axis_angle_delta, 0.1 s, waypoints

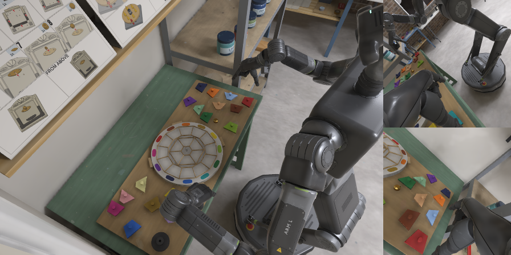R 445 -126 136, 0 0 -100, 94 35 0, 72, tips 15 -12 123, 15 106 124, 6 43 75, -10 40 66, -21 39 60. L 203 442 98, 0 1 -100, 0 100 1, 72, tips 15 12 123, 15 -106 124, 6 -44 74, -10 -40 66, -22 -39 59. Base. Camera -26 667 1051, 43 -38 -82, -73 -68 -6

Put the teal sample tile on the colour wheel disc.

right position: -0.2 -0.1 0.1; rotation: 0.00 -1.00 -0.02 0.2; gripper: 7.1; thumb: 0.0 0.0 0.0; index: 0.0 0.0 0.0; middle: 0.0 0.0 0.0; ring: 0.0 0.0 0.0; little: 0.0 0.0 0.0
left position: -0.2 0.0 0.0; rotation: 0.36 -0.88 0.32 0.2; gripper: 7.1; thumb: 0.0 0.0 0.0; index: 0.0 0.0 0.0; middle: 0.0 0.0 0.0; ring: 0.0 0.0 0.0; little: 0.0 0.0 0.0
base: 6.7 2.6 0.5
